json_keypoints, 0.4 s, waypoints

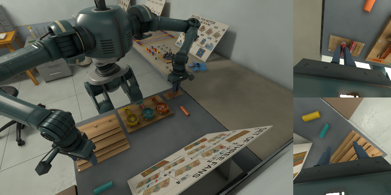R 425 -388 93, 0 0 -100, -83 -55 0, 67. L 359 216 26, 0 -1 -100, -23 -97 1, 12. Base. Camera 730 -356 592, -54 48 -69, 67 74 -2
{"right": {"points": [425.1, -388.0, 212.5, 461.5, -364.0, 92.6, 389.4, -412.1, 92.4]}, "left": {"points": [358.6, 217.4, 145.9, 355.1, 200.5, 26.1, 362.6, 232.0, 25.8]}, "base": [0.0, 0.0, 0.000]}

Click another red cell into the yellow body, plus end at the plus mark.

{"right": {"points": [425.1, -387.9, 212.7, 461.6, -363.9, 92.8, 389.4, -411.9, 92.5]}, "left": {"points": [352.0, 184.3, 196.2, 345.6, 175.7, 76.3, 357.8, 191.6, 76.2]}, "base": [-0.4, 0.0, 0.000]}
